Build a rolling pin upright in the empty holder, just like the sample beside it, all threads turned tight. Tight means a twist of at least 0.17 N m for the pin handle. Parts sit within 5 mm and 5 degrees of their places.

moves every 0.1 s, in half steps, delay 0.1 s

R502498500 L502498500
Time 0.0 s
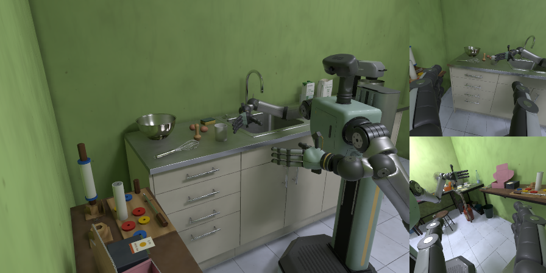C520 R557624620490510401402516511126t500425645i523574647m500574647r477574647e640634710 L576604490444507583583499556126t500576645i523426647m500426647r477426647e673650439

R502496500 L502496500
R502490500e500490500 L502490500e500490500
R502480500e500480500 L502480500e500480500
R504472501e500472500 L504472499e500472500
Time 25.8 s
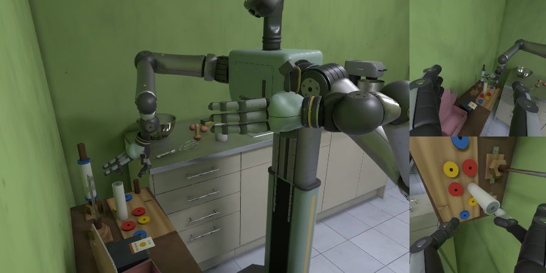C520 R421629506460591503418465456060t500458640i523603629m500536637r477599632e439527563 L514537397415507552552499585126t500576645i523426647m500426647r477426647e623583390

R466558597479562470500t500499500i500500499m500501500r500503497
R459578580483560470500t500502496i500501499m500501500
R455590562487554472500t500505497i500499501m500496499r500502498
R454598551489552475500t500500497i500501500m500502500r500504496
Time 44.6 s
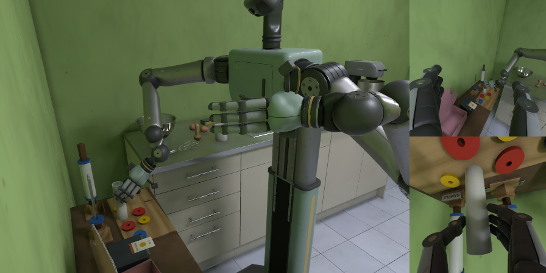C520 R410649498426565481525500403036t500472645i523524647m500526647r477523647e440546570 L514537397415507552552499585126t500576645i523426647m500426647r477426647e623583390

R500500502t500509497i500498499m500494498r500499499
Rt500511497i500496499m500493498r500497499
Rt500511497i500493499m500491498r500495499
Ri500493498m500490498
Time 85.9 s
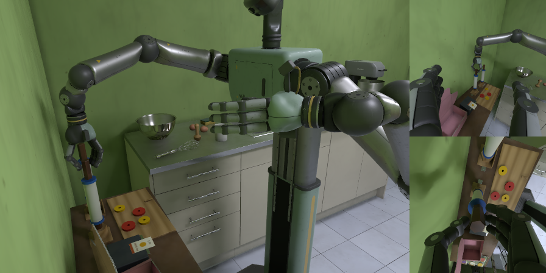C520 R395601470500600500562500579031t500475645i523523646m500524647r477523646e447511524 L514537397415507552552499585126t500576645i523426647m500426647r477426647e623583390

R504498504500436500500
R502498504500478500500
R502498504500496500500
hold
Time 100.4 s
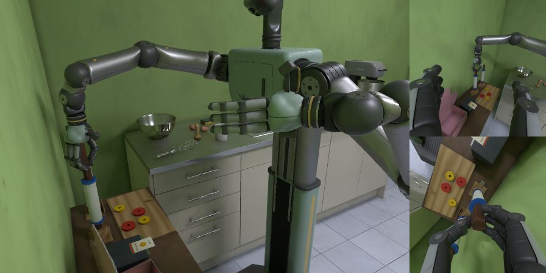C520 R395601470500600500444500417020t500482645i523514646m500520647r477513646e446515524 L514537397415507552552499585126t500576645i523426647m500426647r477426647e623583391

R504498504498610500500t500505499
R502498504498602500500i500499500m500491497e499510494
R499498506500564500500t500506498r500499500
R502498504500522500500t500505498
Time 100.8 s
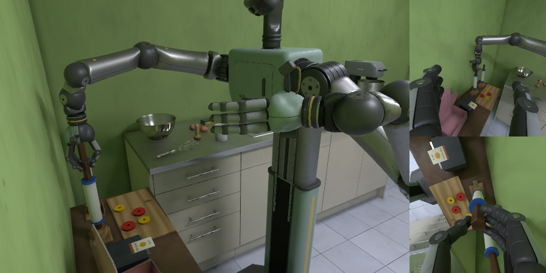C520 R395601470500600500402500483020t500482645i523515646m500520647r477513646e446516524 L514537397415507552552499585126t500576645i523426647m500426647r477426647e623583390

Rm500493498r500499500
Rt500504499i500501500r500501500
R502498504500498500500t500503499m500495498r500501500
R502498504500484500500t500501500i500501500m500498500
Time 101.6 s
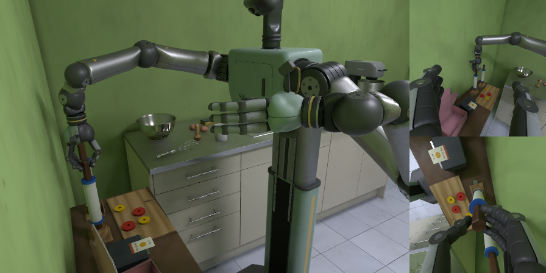C520 R395601470500600500406500465023t500481645i523515646m500522647r477514646e446514523 L514537397415507552552499585126t500576645i523426647m500426647r477426647e623583390

R504498504500388500500t500497500i500504500m500503500r500504500
R502500504500386500500t500494499i500507500m500505499r500508500e502500496
R502500504500386500500t500495500i500507501m500503500r500507501
R500500504500388500500m500500499r500506501e500508496
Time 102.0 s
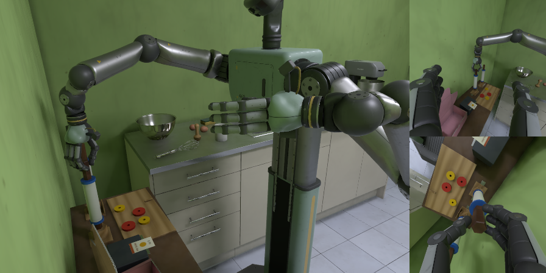C520 R395601470500600501463501407028t500478645i523518646m500524647r477517646e448511523 L514537397415507552552499585126t500576645i523426647m500426647r477426647e623583390

R502498504500386500500m500498500
R502498504500388500500e500506496
R504498504500388500500i500501500e500506496
R502500504500388500500e500506496
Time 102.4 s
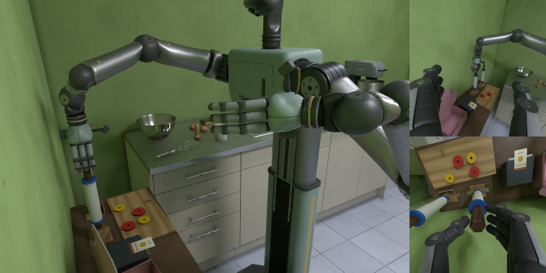C520 R395601470500600501545501411031t500475645i523522647m500524647r477523647e448511523 L514537397415507552552499585126t500576645i523426647m500426647r477426647e623583390

R502500504500388500500e501506494
R502498504500388500500e501506494
R502498504500388500500e501508494
R502498502500388500500
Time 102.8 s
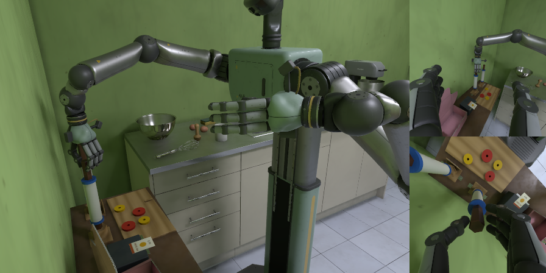C520 R395601470500600501597500474031t500475645i523523647m500524647r477523647e447511524 L514537397415507552552499585126t500576645i523426647m500426647r477426647e623583391

R502500502500386500500e503504494
R502498504500386502500e500504496
R502498504500386500500e502502498
R502498504500386500500e503500494
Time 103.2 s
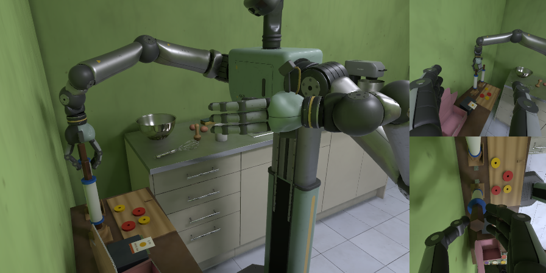C520 R395601470500600500584500555031t500475645i523523647m500524647r477523647e447511524 L514537397415507552552499585126t500576645i523426647m500426647r477426647e623583390

R502498504500396500500e501506494
R502500504500436500500
hold
hold
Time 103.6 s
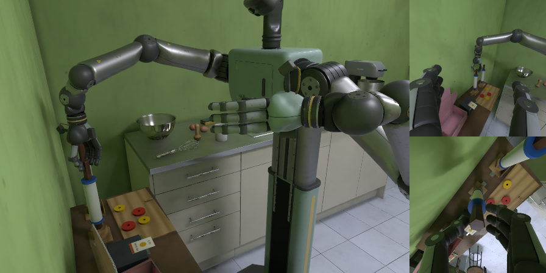C520 R395601470500600500528500596031t500475645i523523647m500524647r477523647e448511524 L514537397415507552552499585126t500576645i523426647m500426647r477426647e623583390

hold
R502498504498496500500t500504500i500497500m500496500r500497500
R502498504500490500500t500505500i500495500m500494500r500495500
Rt500505500
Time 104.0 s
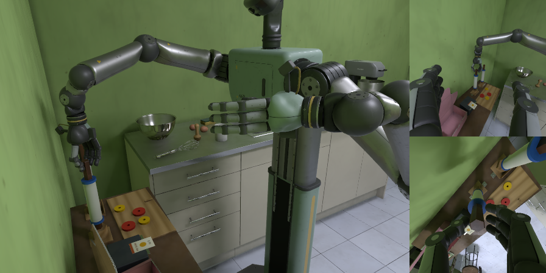C520 R395601470500600500525500597028t500477645i523522647m500522647r477522647e447510524 L514537397415507552552499585126t500576645i523426647m500426647r477426647e623583390

R500498502500504500500t500505500i500495500m500495500r500495500
R500498502498534500500t500505498i500498499m500497499r500498499
R502498504498564500500t500514495i500494498m500492497r500494498
R501498506500590500500t500520491i500491497m500488496r500491497
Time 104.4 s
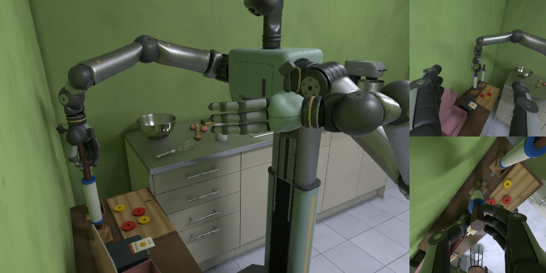C520 R395601470500600500539500592021t500481645i523517646m500519647r477517646e447511523 L514537397415507552552499585126t500576645i523426647m500426647r477426647e623583390

R502498504500604500500t500516493i500494498r500493498
R502498504500608500500i500495499m500486496r500495499
R504498504500610500500t500511496i500499500m500487496r500499500e501510492
R504498504500610500500t500508498i500501501m500488497r500501501e503502492
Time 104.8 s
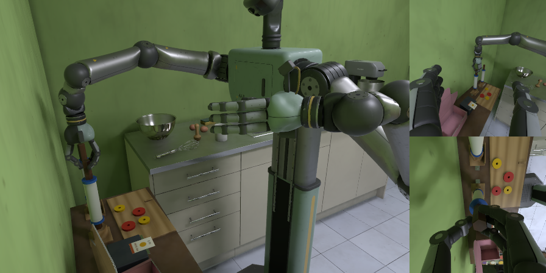C520 R395601470500600500592500540019t500484644i523510644m500521647r477509644e446516524 L514537397415507552552499585126t500576645i523426647m500426647r477426647e623583390

R504498504500610500500t500506498i500502501m500489497r500503501e503502492
R502498504500610500500t500505498i500503501m500490497r500503501e503504492
R502498504500608500500t500503499i500503501m500492498r500504501e503504492
R502498504498610500500t500502499i500504501e501504494
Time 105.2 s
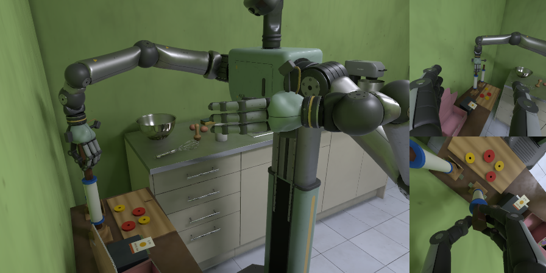C520 R395601470500600501591500459020t500483644i523512645m500521648r477512645e446515523 L514537397415507552552499585126t500576645i523426647m500426647r477426647e623583391

R502498504498610500500m500493498r500503501e501506494
R502498504500608500500e503504492
R504498504500610500500m500491497r500501500e503502490
R504498504500608500500t500505498i500499500r500499500e503502492
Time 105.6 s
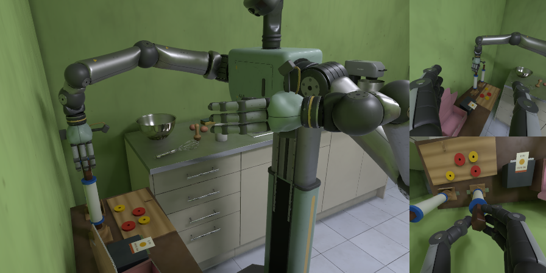C520 R395601470500600500533500406020t500482645i523515646m500520647r477515646e446515523 L514537397415507552552499585126t500576645i523426647m500426647r477426647e623583390

R502498504498610500500t500506498m500490497e501506492
R502498502498610500500t500508497r500498499e501506492
R502498504498610500500i500499500e501504492
R504498504500610500500t500507498r500499500e503502492
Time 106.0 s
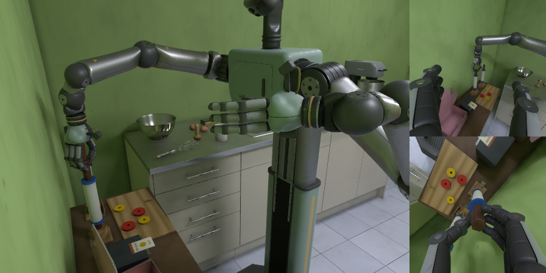C520 R395601470500600500453500412020t500482645i523514646m500520647r477513645e446516523 L514537397415507552552499585126t500576645i523426647m500426647r477426647e623583390

R504498504500610500500e503502492
R502498504498608500500
R502498504498602500500t500506498m500492497e499510494
R502498504500564498500t500505499i500501500m500492498r500501500
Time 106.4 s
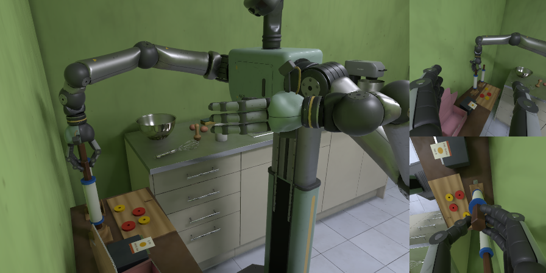C520 R395601470500600500403500474020t500482645i523514646m500520647r477513646e446516524 L514537397415507552552499585126t500576645i523426647m500426647r477426647e623583390

R502498502500522500500t500504499m500493498
Rt500503499r500502500
R504498504i500501500
Rt500503499
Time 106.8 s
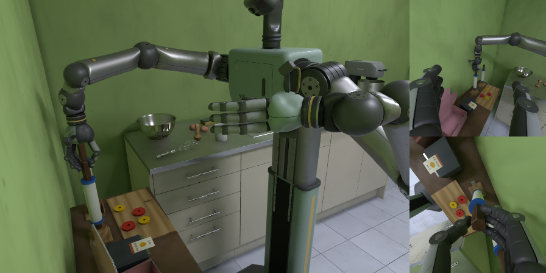C520 R395601470500600500400500493020t500482645i523514646m500520647r477514646e446517523 L514537397415507552552499585126t500576645i523426647m500426647r477426647e623583390

R502498504m500492497
R502498504500498500500m500494498
R502498504500484500500t500501500m500498500
R502498504500464500500t500499500m500501500
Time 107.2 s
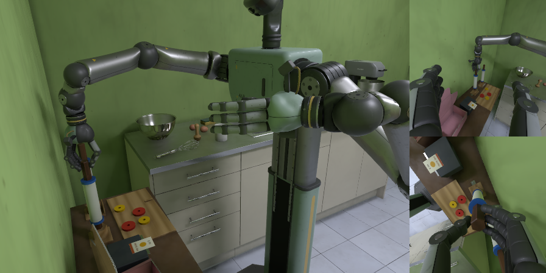C520 R395601470500600500400500490020t500482645i523515646m500520647r477515646e446516523 L514537397415507552552499585126t500576645i523426647m500426647r477426647e623583390

R504498504500432500500i500501500m500501500r500501500
R504500504500402500500t500499500m500501500e509478495
R504500504500390500500t500499500i500502500m500501500r500502500
R504498504500388500500t500497500i500504500m500503500r500504500
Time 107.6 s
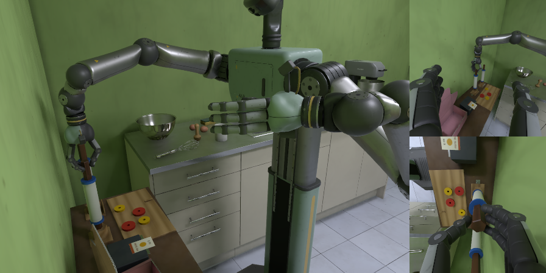C520 R395601470500600500422500437024t500480645i523516646m500522648r477515646e447513523 L514537397415507552552499585126t500576645i523426647m500426647r477426647e623583391

R502498504500388500500t500494499i500506500m500505499r500506500e505496494
R502500504500386500500i500506501m500503499r500506501e503504494
R500500504500388500500t500497500m500500499e503504494
R502498504500386500500t500499500i500503501r500503501e501506494
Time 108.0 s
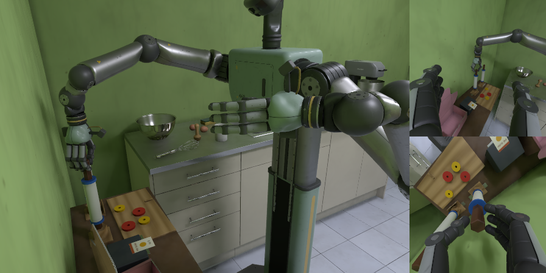C520 R395601470500600501494501400032t500475645i523521646m500525647r477521646e448511523 L514537397415507552552499585126t500576645i523426647m500426647r477426647e623583390

R502496504500386500500e501506494
R502498504500394500500e501508494
R502500504500434500500
hold
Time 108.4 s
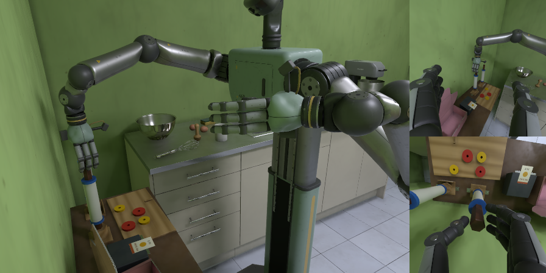C520 R395601470500600500567500425032t500475645i523523647m500524647r477523647e448511523 L514537397415507552552499585126t500576645i523426647m500426647r477426647e623583390

R502500502500496500500
hold
Rt500502500i500498500m500498500r500498500
Rt500505500i500495500m500495500r500495500
R502498504500502500500
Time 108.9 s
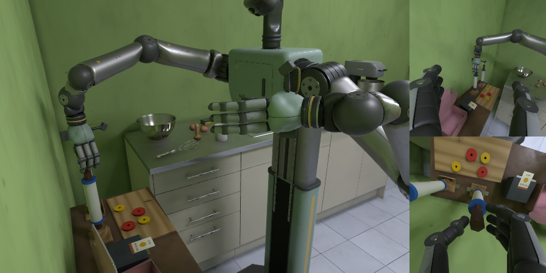C520 R395601470500600501570500429031t500475645i523523647m500524647r477523647e448511523 L514537397415507552552499585126t500576645i523426647m500426647r477426647e623583390

R502498502500504500500t500505500i500495500m500495500r500495500
R502498502498506500500t500505500i500495500m500495500r500495500
R502498504498508500500t500505500i500495500m500495500r500495500
R499500508500512500500t500499500i500495500m500500499r500495500
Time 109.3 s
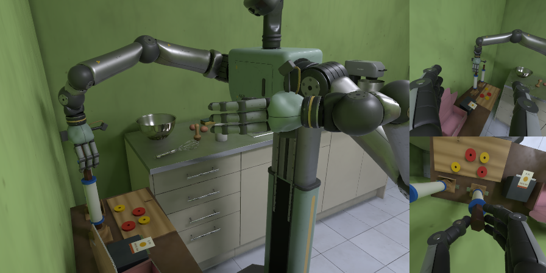C520 R395601470500600500568500427022t500480645i523517647m500519647r477517647e448511523 L514537397415507552552499585126t500576645i523426647m500426647r477426647e623583390

R499500508500518500500i500495500r500495500
R501500506500524500500t500506498i500498499m500496499r500498499
R499498506500534500500t500517494i500494497m500490498r500494497
R501498506500542500500t500527488i500489495m500485496r500489495
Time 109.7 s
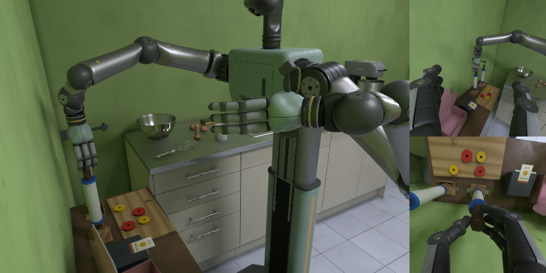C520 R394601471500600500558500419022t500479645i523512647m500520646r477512647e447512523 L514537397415507552552499585126t500576645i523426647m500426647r477426647e623583390

R501498506500542500500t500527486i500488495m500481493r500489495
R503498506500540500500t500524487m500478492r500491496
R504498504500546500500t500522488m500475491r500495498
R504496502500554502500t500521489m500473490
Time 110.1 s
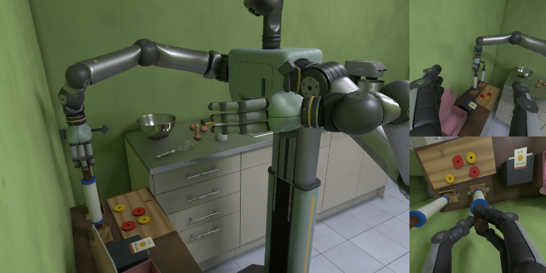C520 R394601471501600500531500405018t500487643i523501642m500523648r477501641e446514524 L514537397415507552552499585126t500576645i523426647m500426647r477426647e623583390

R506496503500558502500m500473491
R506498505500560500500e503498492
R506498505500560498500
R506496503502558500500e505500486
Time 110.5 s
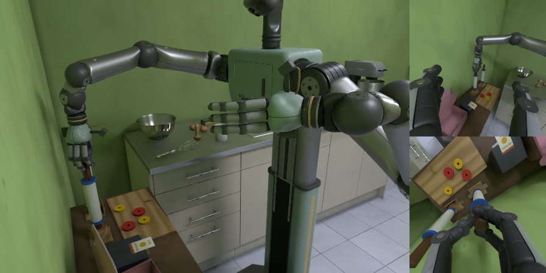C520 R395601471500600500489500401018t500487643i523499641m500523648r477499641e446515525 L514537397415507552552499585126t500576645i523426647m500426647r477426647e623583390

R504498502502560500500
R504498502500558500500e501506488
R504498504500544498500e505496490
R504498504500528498500
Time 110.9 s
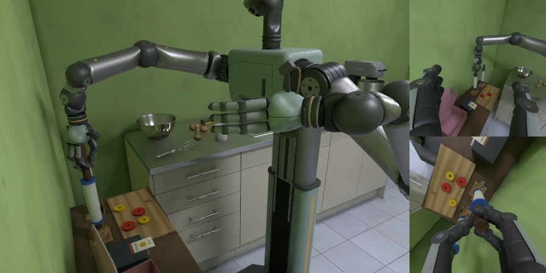C520 R395601471500600500448500415018t500487643i523499641m500523648r477499641e446515525 L514537397415507552552499585126t500576645i523426647m500426647r477426647e623583390

R502498504500498500500t500521490i500499500m500472490
hold
hold
hold
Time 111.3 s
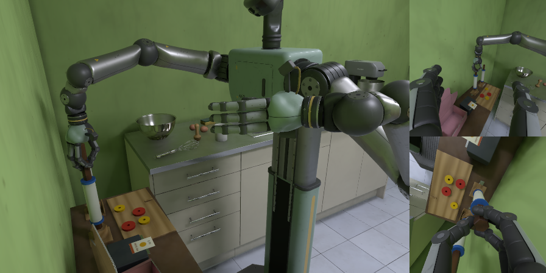C520 R395601471500600499443499418018t500487644i523499641m500523648r477499641e446514526 L514537397415507552552499585126t500576645i523426647m500426647r477426647e623583390

hold
R502498502t500518491m500475492r500499500
Rt500508497m500489497
R500498500t500499500m500500501r500501500
Ri500501500m500501500
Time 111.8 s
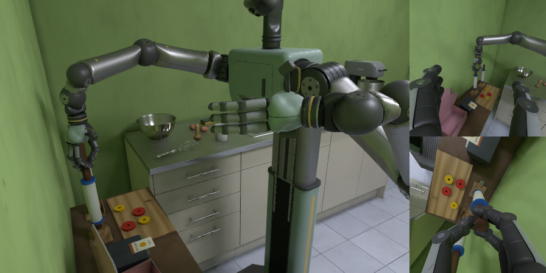C520 R395601471500600499443500418019t500487644i523499641m500524648r477498641e446514525 L514537397415507552552499585126t500576645i523426647m500426647r477426647e623583390

Rt500500499i500502500r500502500
R500500500t500500499m500501499r500502500
Rt500499499i500503500m500502499r500503500
R500496502500498500500t500495499i500510502m500505499r500510502
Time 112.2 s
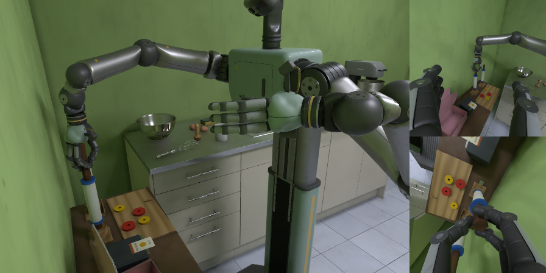C520 R395601470500600500443500418023t500484645i523500641m500525648r477500641e446514524 L514537397415507552552499585126t500576645i523426647m500426647r477426647e623583390

R502482502498492502500t500490500i500519504m500507499r500519504
R504462504493484505500t500485500i500521505m500508500r500521505
R509440511491470509500t500485501i500522504m500509500r500521504
R516426518486454515500t500487500i500519502m500510499r500518502
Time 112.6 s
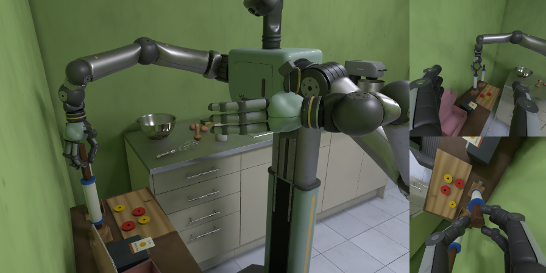C520 R395597470499600498448497414037t500476644i523515644m500531647r477515644e446512526 L514537397415507552552499585126t500576645i523426647m500426647r477426647e623583390

R533428526486444519500t500489500i500516501m500511499r500516501
R551440532486438523500t500489500i500514500m500512499r500515500
R563458533487436525500t500491500i500511500m500509500r500512500
R569474531489436527500m500505500
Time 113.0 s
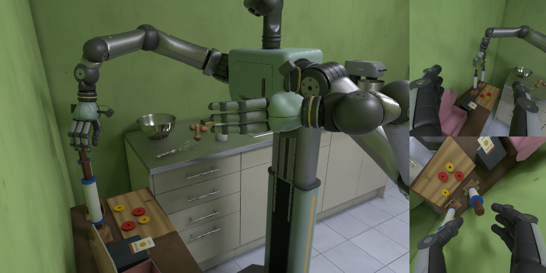C520 R401583474488598485487484402063t500462645i523535647m500543646r477535646e446500550 L514537397415507552552499585126t500576645i523426647m500426647r477426647e623583390

R571490536491436531500i500504500m500501500
R570502544492436533500m500499500e517508604
R569512552496438536500m500498500e521516607
R568520558496440538500m500497500e525530605
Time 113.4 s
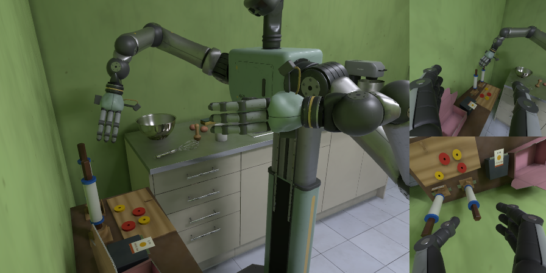C520 R415579481476592470538480410073t500456645i523542647m500547646r477542646e448499575 L514537397415507552552499585126t500576645i523426647m500426647r477426647e623583390

R566526559498446536500m500497500
R560526557501456532500m500497500
R546522543500470522500
R531514529501482514500e512544541
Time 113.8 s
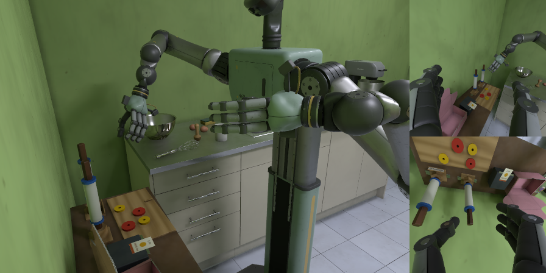C520 R428584493467584457574495433071t500456645i523542647m500544646r477543646e454508596 L514537397415507552553499585126t500576645i523426647m500426647r477426647e623583390

R515506514501492506500
R506502505
hold
hold
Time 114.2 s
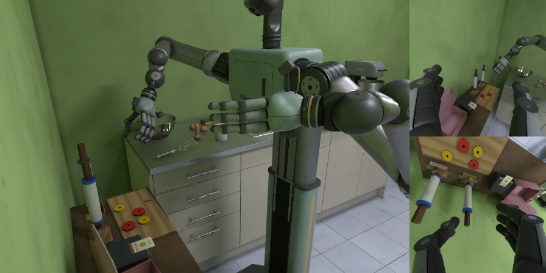C520 R432586497465582454580500440070t500456645i523542647m500543646r477543646e456514603 L514537397415507552552499585126t500576645i523426647m500426647r477426647e623583390

hold
hold
hold
hold
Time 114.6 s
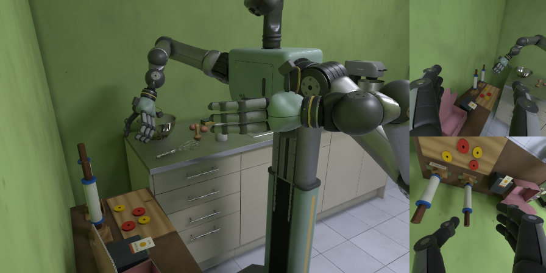C520 R432586497465582454580500439070t500456645i523542647m500543646r477543646e456513603 L514537397415507552552499585126t500576645i523426647m500426647r477426647e623583390

hold
hold
hold
hold
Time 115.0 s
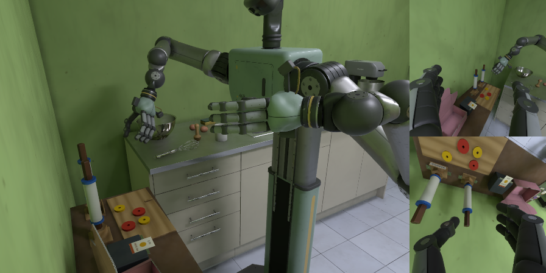C520 R432586497465582455580500439070t500456645i523542647m500543646r477543646e456513603 L514537397415507552552499585126t500576645i523426647m500426647r477426647e623583390

hold
hold
hold
hold
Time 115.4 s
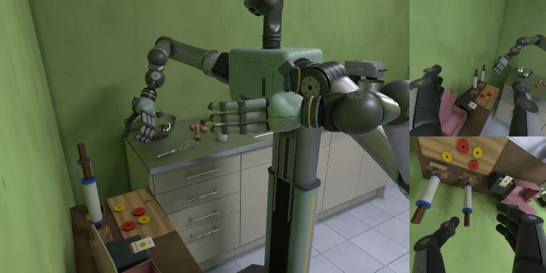C520 R432586497465582455580500439070t500456645i523542647m500543646r477543646e456513603 L514537397415507552552499585126t500576645i523426647m500426647r477426647e623583390

done
